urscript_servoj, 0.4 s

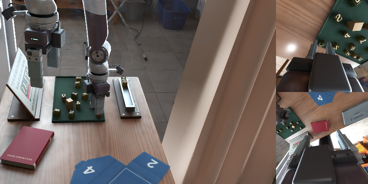R joints -30 15 19 114 0 31 30, 349 -24 1088, 0 0 -100, 0 -100 0, 94. L joints 4 60 27 85 0 8 -147, 432 213 828, 0 0 -100, -59 81 0, 32. Torso joints 837. Base. Camera 619 -662 1485, -5 84 -54, 99 13 12
servoj([-0.5213, 0.2695, 0.3329, 1.9904, -0.0014, 0.5496, 0.5223]) # right
rq_move(0) # right
servoj([0.0629, 1.0418, 0.4746, 1.4775, -0.0004, 0.1479, -2.5691]) # left
rq_move(168) # left
set_torso([0.837])
set_base([0.000, 0.000, 0.0000])

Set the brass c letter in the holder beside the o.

servoj([0.0620, 1.0984, 0.4730, 1.4313, -0.0003, 0.1376, -2.5678]) # left
set_base([0.000, 0.000, 0.0001])
